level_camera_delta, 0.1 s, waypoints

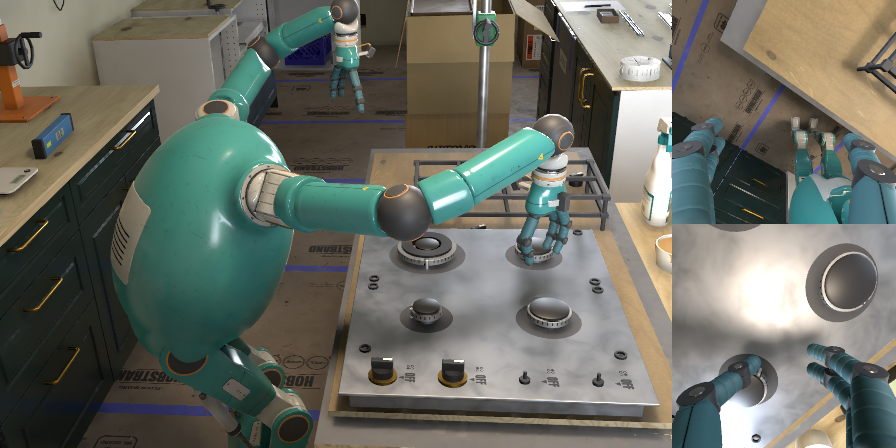R 350 724 1275, -1 100 4, 77 -2 64, 50, tips 0 -34 146, 12 33 147, -12 33 147. L 1 637 1976, 0 100 1, 42 1 -91, 126, tips 0 75 145, 12 -74 147, -12 -74 147. Base. Camera 868, -2 45 89, 100 5 0

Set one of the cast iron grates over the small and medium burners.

R503496555502500501496t500501500i500499500m500499500 L500500500499500500500 B500500500
